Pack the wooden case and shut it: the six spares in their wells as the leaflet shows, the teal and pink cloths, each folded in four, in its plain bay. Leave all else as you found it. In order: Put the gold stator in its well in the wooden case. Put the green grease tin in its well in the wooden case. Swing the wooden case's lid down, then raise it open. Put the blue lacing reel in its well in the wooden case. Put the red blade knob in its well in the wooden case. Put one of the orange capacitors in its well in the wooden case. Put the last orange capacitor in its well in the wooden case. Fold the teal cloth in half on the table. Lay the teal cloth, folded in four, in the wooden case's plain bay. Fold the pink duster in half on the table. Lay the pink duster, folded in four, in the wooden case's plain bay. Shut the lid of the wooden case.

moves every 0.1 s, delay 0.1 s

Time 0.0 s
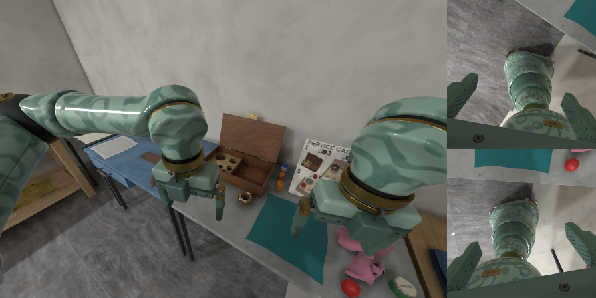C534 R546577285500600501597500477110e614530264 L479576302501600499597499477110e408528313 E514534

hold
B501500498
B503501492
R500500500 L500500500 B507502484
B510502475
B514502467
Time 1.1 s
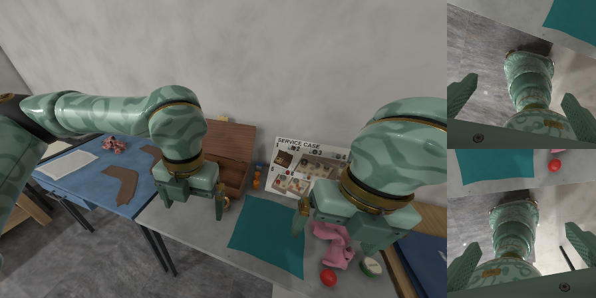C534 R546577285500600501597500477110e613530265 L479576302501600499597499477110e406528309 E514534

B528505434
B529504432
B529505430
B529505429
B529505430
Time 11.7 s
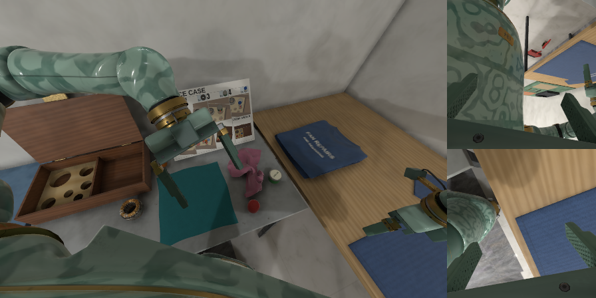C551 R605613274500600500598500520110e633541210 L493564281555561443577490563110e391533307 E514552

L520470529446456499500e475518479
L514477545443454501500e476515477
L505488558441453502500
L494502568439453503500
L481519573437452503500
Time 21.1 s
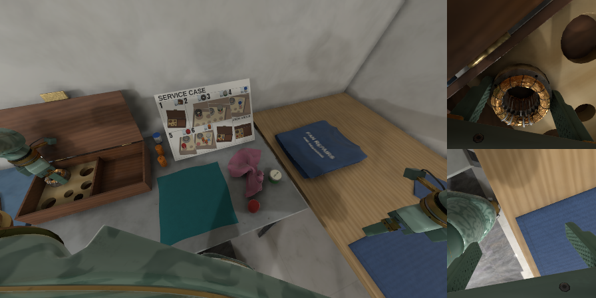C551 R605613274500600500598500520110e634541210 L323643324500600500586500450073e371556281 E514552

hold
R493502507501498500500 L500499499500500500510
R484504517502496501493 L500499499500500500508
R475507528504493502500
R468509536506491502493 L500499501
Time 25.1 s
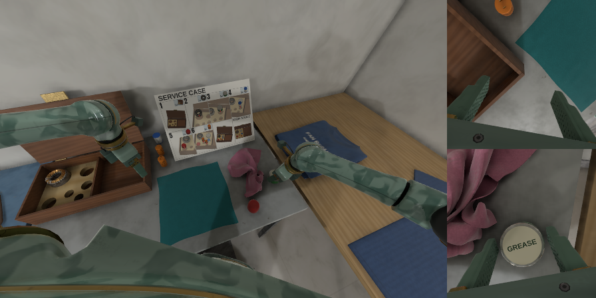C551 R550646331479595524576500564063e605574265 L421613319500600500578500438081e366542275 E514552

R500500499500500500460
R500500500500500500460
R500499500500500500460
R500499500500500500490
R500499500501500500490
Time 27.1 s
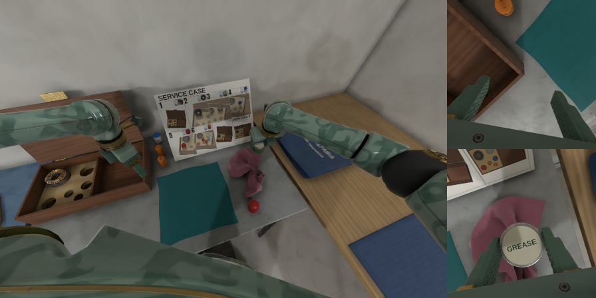C551 R530623355493595531598500522052e584562285 L421612319500600500579500438081e366542274 E514552

hold
hold
R500500499
hold
B500503506
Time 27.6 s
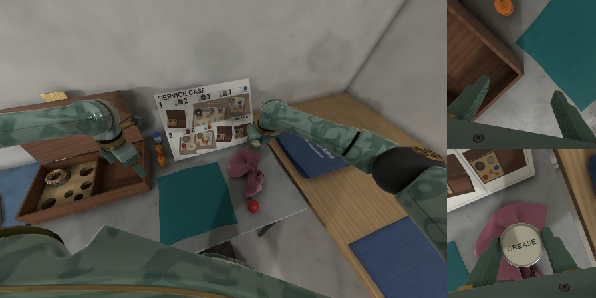C551 R529623357494595532598500518052e580562287 L421612319500600500578500438081e366542274 E514552

B500508515
B500514526
B500519537
B499524547
B499529555
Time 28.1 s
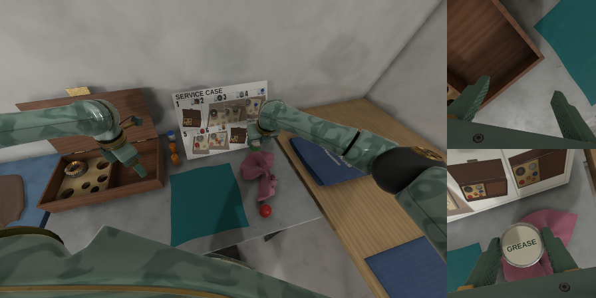C551 R529623357494595532598500518052e583562285 L420612319500600500579500438081e368542276 E514552

B499533563
B498536569
B498538575
B498540578
B498541580
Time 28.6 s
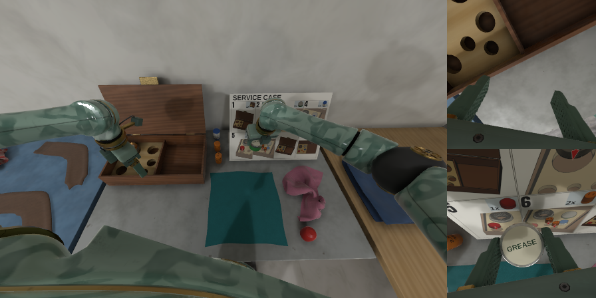C551 R529623357494595532598500518052e580562286 L421612319500600500579500438081e366542274 E514552

B497542581
B497541579
B498540577
B498538572
B499535567
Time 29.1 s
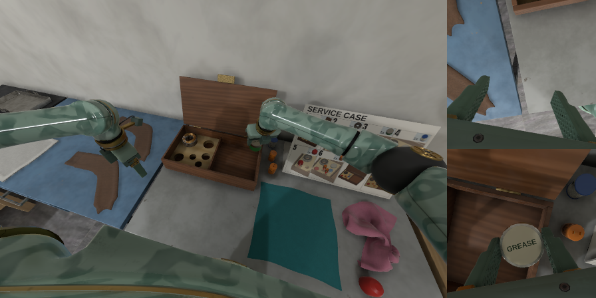C551 R529623357494595532598500518052e584562283 L421612319500600500579500438081e370542277 E514552

B499531559
B499527552
B499522542
B500516532
B500511522
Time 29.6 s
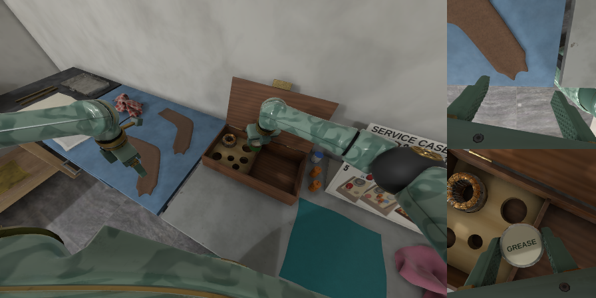C551 R529623357494595532598500518052e581562287 L421612319501600500578499438081e366542274 E514552

B500506511
hold
hold
hold
hold
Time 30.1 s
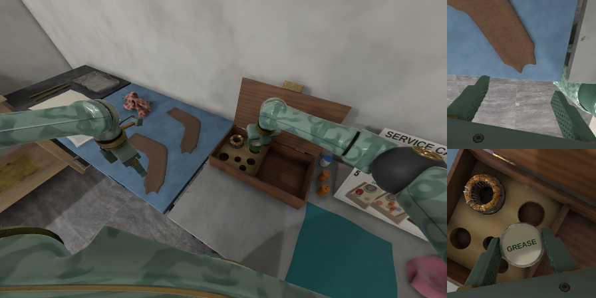C551 R529623357494595532598500518052e580562287 L421612319500600500578500438081e365542274 E514552

hold
R503500506
R507501514
R510504522
R512508525
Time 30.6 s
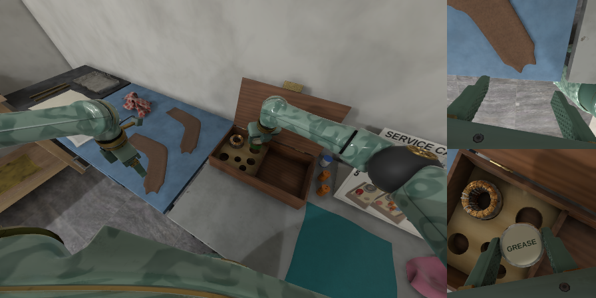C551 R531623361494595531598500518052e578562287 L421612319500600500579500438081e366542274 E514552

R509516518
R505522509
R502521504
R501516501
R500508500
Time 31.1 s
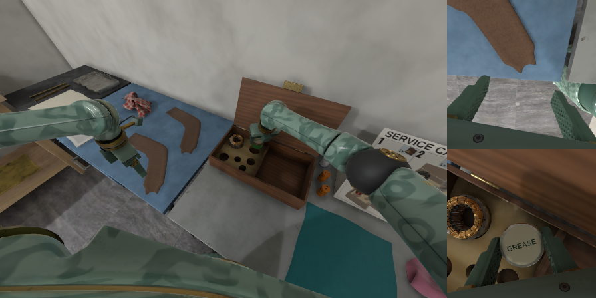C551 R534633368494595532598500518052e570565288 L421612319500600500578500438081e366542274 E514552

R500503499
hold
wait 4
R500498499
hold
hold
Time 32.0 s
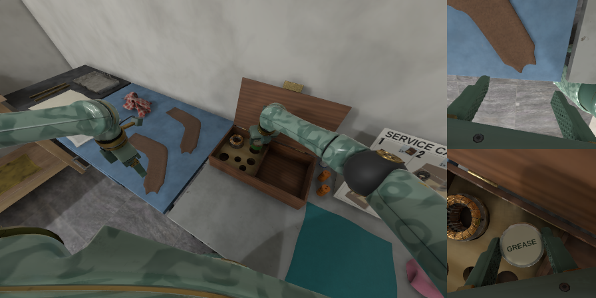C551 R534634368494595532598500518052e569566288 L421612319500600500579500438081e366542274 E514552

hold
R498503498
R496507496
R496509496
R498508498
R500508499
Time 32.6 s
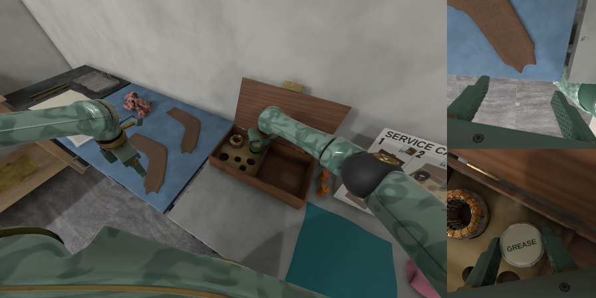C551 R533638366494595532598500518052e568568287 L421612319500600500578500438081e366542274 E514552

R500508499
R500508499
R500509500501499500500
R500509500
R500509499
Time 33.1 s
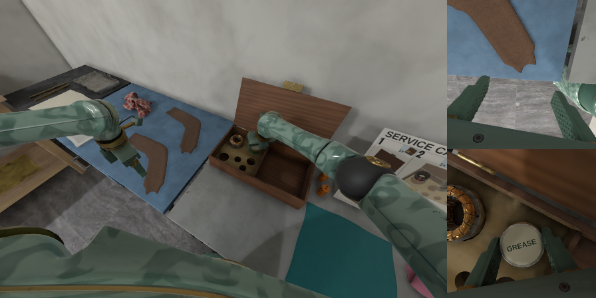C551 R533642366494594532598500519052e567570287 L421612319500600500578500438081e366542274 E514552

hold
R500501500
hold
R500500500
R500500500500500500510
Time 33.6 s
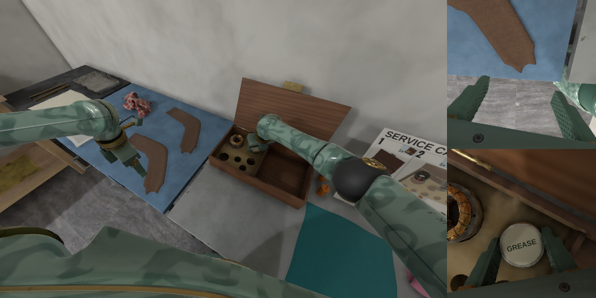C551 R533644367494594532598500519052e565571287 L421612319500600500579500438081e366542275 E514552

R500500500500500500509
hold
hold
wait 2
R500498499
R500489499
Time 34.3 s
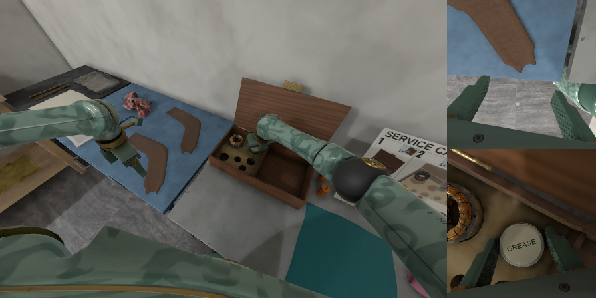C551 R532644367493594532598500519061e565571286 L421612319500600500578500438081e366542274 E514552

R501477499
R504463496500502500500e523482503
R509457490500504500500
R520467476500507499500
R531482464501510500500 L502499500
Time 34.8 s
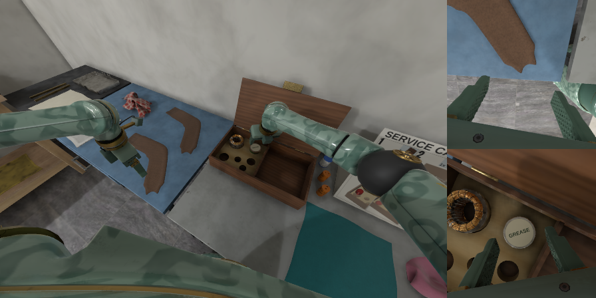C551 R537627361496594533599499514061e580564286 L421613319500600500579500438081e366542274 E514552

R537491457501512500500 L511495503502500499500
R538495455500512500500 L522491507504499497500
R537496455500513500500 L535487512506499496500
R537496456500513500500 L545483516508499495503
R538495455500513500500 L551480518509498494500
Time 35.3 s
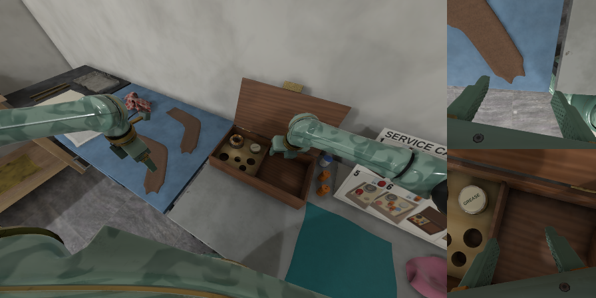C551 R554624341503593536600499493061e602563274 L432608323505600506579500439081e368544279 E514552

R538495455501512499497 L551480519509498493500
R537495455501512499500 L551480519510498493500
R537495455500513500500 L551479518510498493500
R538495455500513500500 L552479518510499494500
R538495455500513500500 L552480518509499494503
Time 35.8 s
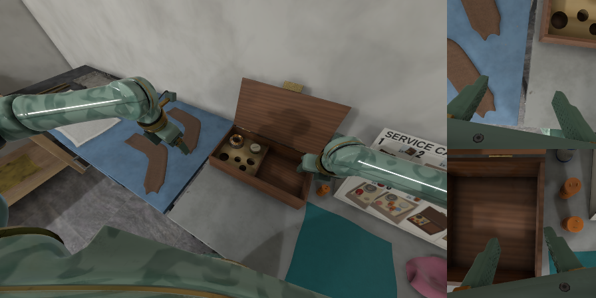C551 R576620316512593536595499469058e623558250 L462596334516595525581502442084e384549300 E514552

R537495455501513500500 L551479518509498493500
R535496457501512499500 L550479519510498493500
R528496464500510499500 L551479518510499493500
R520497476500507500500 L551479518509499493500
R511499488 L551479519509498494500
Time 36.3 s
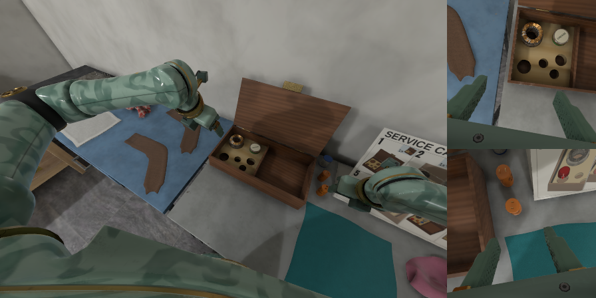C551 R591618298519592535588500453058e631553231 L486587344525589539583502444087e400550312 E514552

L551479519510498494503
L550479518510499493500
L550478518510499493500
L550478518510499493500
R500500499 L550478518510498493500
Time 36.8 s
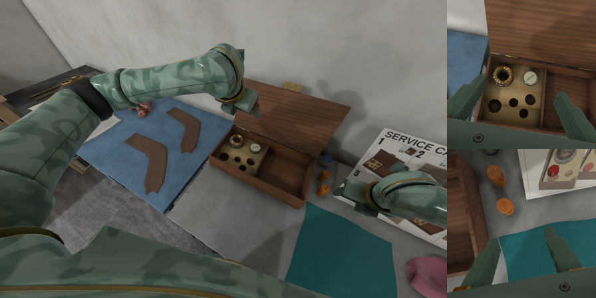C551 R593618296519592534587500451058e632552227 L513575354532578554585501447090e423548321 E514552

L550479518510498493500
L550478518510499494503
L549478518510499494500e543492498
L547479517509499494500
L537483513507499495500
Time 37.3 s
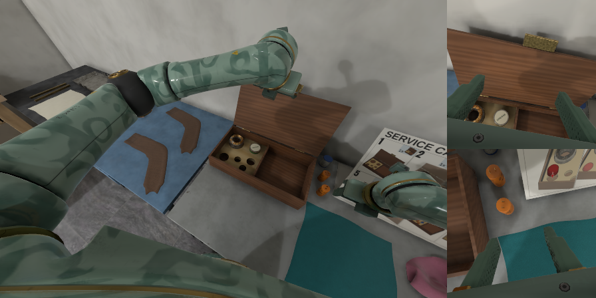C551 R593618296519592534587500451058e632552227 L540564364538564567587501450093e447546322 E514552

L525488509506499496500
L512494505
L503498503
hold
hold
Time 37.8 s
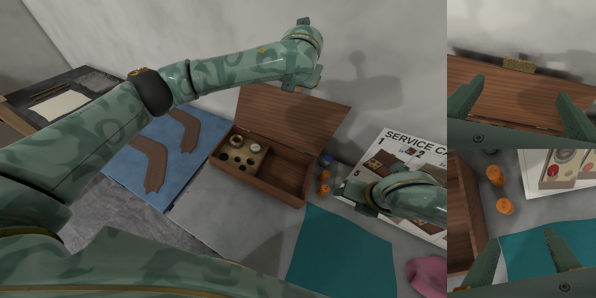C551 R593618296519592534587500451058e632552227 L549560367540558572587500451093e458544320 E514552

hold
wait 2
L499501500
hold
L499500499
hold
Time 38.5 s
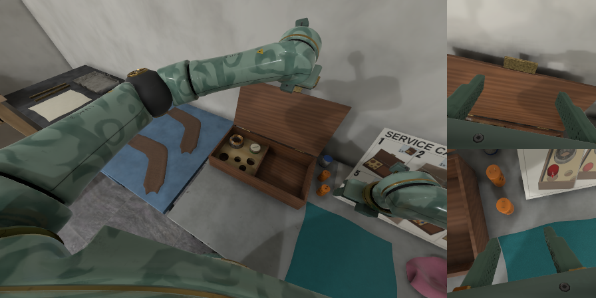C551 R593618296519592534587500451058e632552227 L549560367540558572587500451093e457544320 E514552

hold
L503503506
L507508513
L512515522
L515518527500501500497
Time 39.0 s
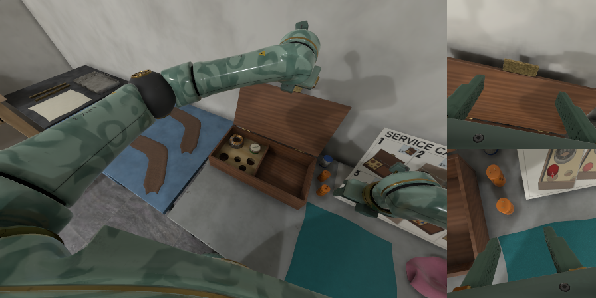C551 R593618296519592534587500451058e632552227 L552564373540558572587500451093e461545319 E514552

L514518527
L512516523501500499497
L510514519
L509512516500500500497
L509510514
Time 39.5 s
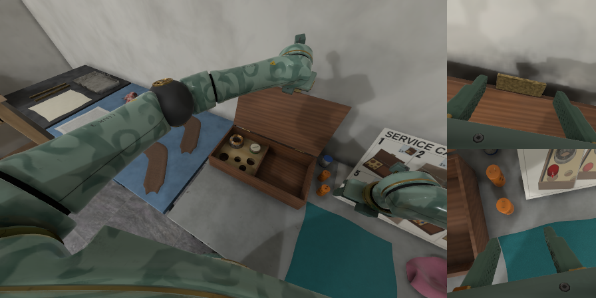C551 R593618296519592534587500451058e632552227 L557572384540557572587500451084e469547316 E514552

L507508511
L504504506
L501501501
hold
L499499500500500500482
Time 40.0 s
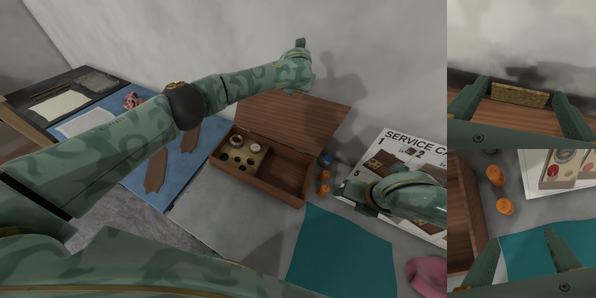C551 R593618296519592534587500451058e632552227 L560575388540557571587500451084e475547313 E514552

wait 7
L501499499
hold
L502499498
hold
hold
L496497489
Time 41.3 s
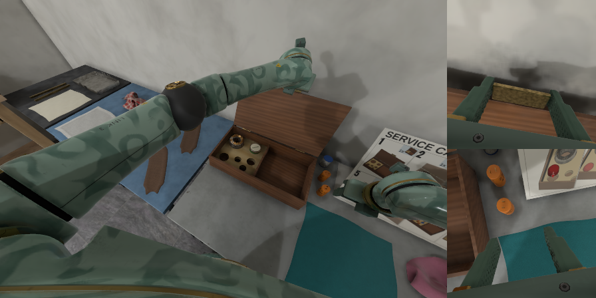C551 R593618296519592534587500451058e632552227 L560575388540558571587500451070e476547313 E514552

L490495478498500500500e476502512
L484495468497501501500e470502514
L482496465497502502500
L486498472497501502500
L491500480497501502500
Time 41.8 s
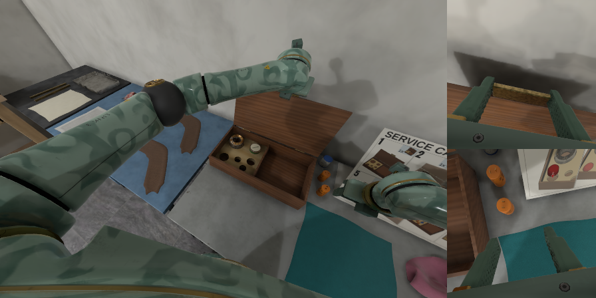C551 R593618296519592534587500451058e632552227 L553573376539560570587499452070e464548318 E514552

L490502478497501502500
L486503473497501502500
L488503475497501502500
L491503481498501502500
L490505479497501502500e489501503
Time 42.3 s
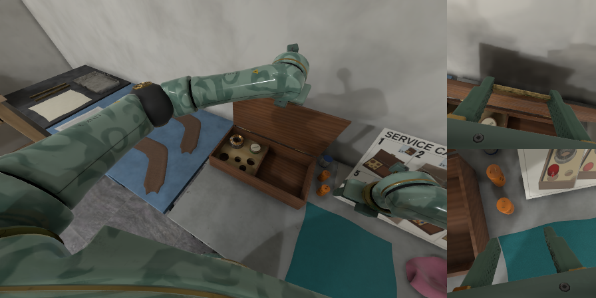C551 R593618296519592534587500451058e632552227 L547573365538564567587499451070e457551320 E514552

Re500497503 L487507474497501502500e487501503
L488507477497501502500
L491507482
L490509480497500502506
L487512475497500502500
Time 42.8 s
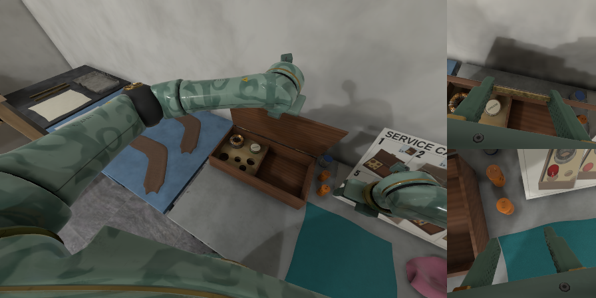C551 R593618296519592534587500451058e632551228 L540577354536567564587499451070e450552321 E514552

L488512478497501502500
L491510483497501502500
L491513482497500502500
L489516478497500502500
L490516480497501502500
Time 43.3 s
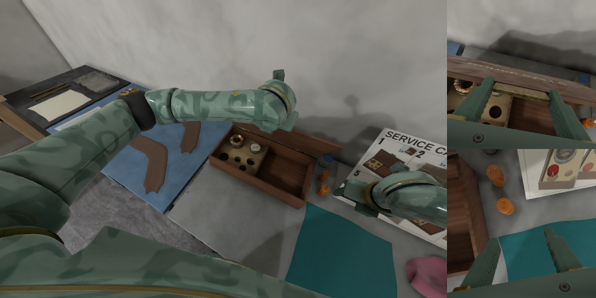C551 R593618296519592534587500451058e632551228 L535583344535571562587499451070e446555321 E514552

L492513484
L492516484497500502500
L490519481497500502500
L491519483497501502500
L493516486
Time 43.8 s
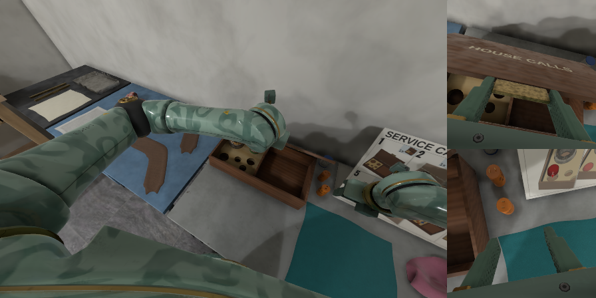C551 R593618296519592534587500451058e632551228 L530592334533574558587500451070e443561320 E514552

L493518486497500501500
L493522485497500502500
L493521486497500502500e496508497
L495519488498501501500e496507497
L495520489498500501500
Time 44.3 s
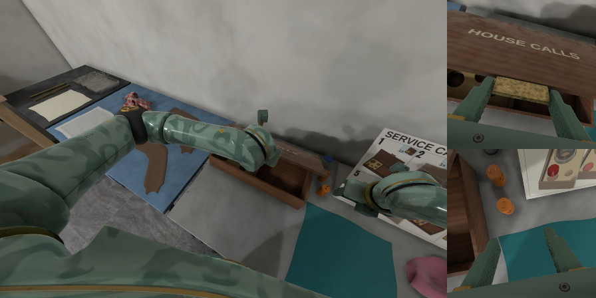C551 R593618296519592534587500451058e632551228 L526601328531577555587500451070e441565318 E514552

L495524488497500501500
L495523489497501501500
L496521491497501501500
L497521492497501501500
R499499501500501500500 L497523492498500501500
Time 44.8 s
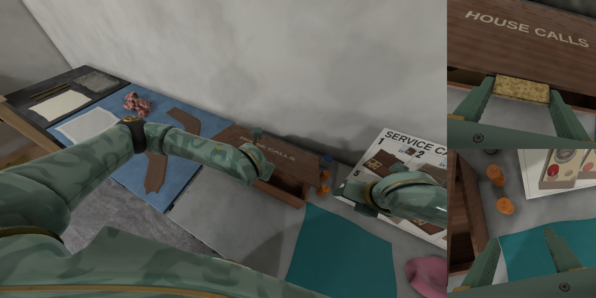C551 R593618296519592534587500451058e632551228 L524613323529580552587500451070e439571316 E514552

R495499509500505500500 L497527492497500501500
R490499518500509500500 L497530493497501501500
R484499527500514500500 L498526494497501501500
R481499533500517499500 L498519496497501501500e499505498
R480499537500518499500 L499515497e499502499
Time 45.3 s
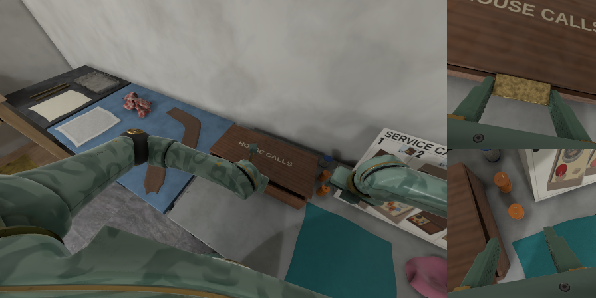C551 R588618304524592530578500438058e629554239 L522627320527583549587500452070e438578312 E514552

R482500538500518500500 L499511498498501500500
R491501541501518500500 L500506498
R502503544501516500500
R517506543501512500500
R530508539501507500500
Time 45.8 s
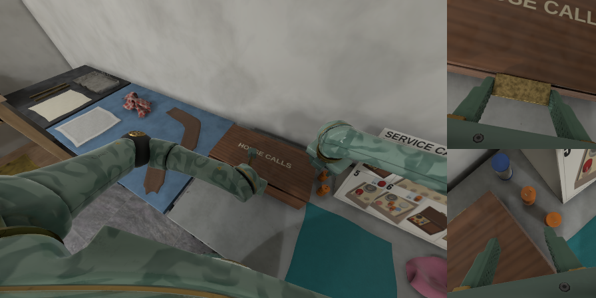C551 R583619326532592521555499416058e616557262 L522632319526584548587501452070e438579311 E514552

R540509533501503500500 L500499499499501499500
R544510529
R545509527 L500499499499502499500
R544509526
R535507520
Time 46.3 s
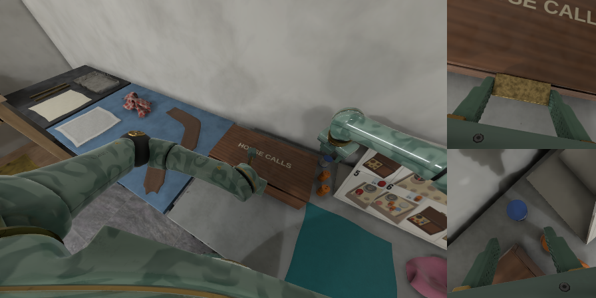C551 R604624344533592519550500414058e611560267 L522632320527584547587500451070e438579311 E514552

R525505514
R513502507
hold
hold
hold
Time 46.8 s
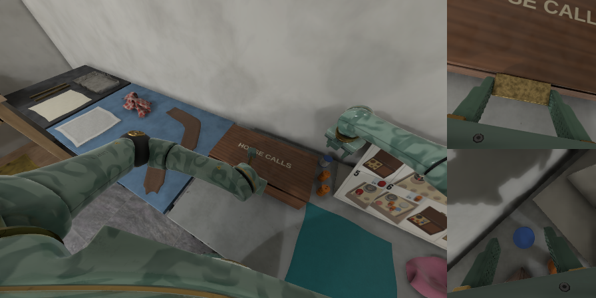C551 R613626350533592520551500414058e608561270 L522632320527584547587500451070e438579311 E514552

R501511500500500500497
R501522501500500500493
R500528501
R500528500500500499497
R500525499
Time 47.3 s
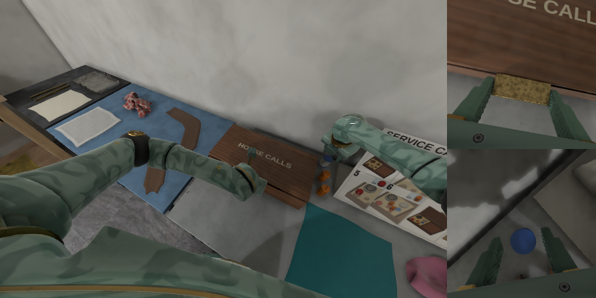C551 R613636350533592519551500414047e605564271 L522631320527584547587500451070e438579311 E514552

R500521499
R500511500
R500504499
hold
R499499500501500500460
